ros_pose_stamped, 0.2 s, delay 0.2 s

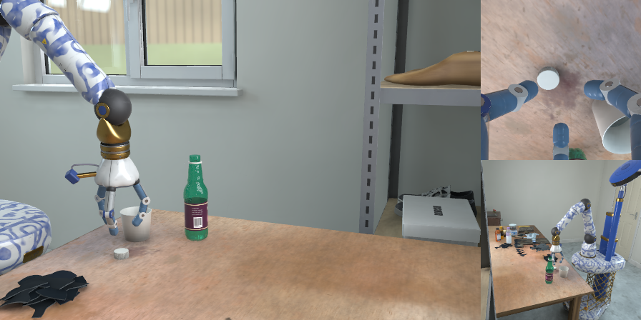R 422 89 825, -5 8 -100, -26 96 9, 53, tips 0 -34 146, 30 17 147, -30 17 146. Camera 1057 -810 1174, -36 91 -20, 93 37 0
pose: {position: {x: 0.4224, y: 0.0894, z: 0.8250}, orientation: {x: 0.134, y: -0.990, z: -0.042, w: 0.020}}
gripper: {position: 0.0533}
thumb: {thumb_x: 0.0000, thumb_y: -0.0344, thumb_z: 0.1463}
index: {index_x: 0.0300, index_y: 0.0175, index_z: 0.1465}
middle: {middle_x: -0.0301, middle_y: 0.0175, middle_z: 0.1465}

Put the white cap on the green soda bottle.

pose: {position: {x: 0.4251, y: 0.0832, z: 0.8245}, orientation: {x: 0.237, y: -0.972, z: 0.000, w: -0.002}}
gripper: {position: 0.0537}
thumb: {thumb_x: 0.0000, thumb_y: -0.0346, thumb_z: 0.1463}
index: {index_x: 0.0299, index_y: 0.0179, index_z: 0.1462}
middle: {middle_x: -0.0306, middle_y: 0.0174, middle_z: 0.1461}
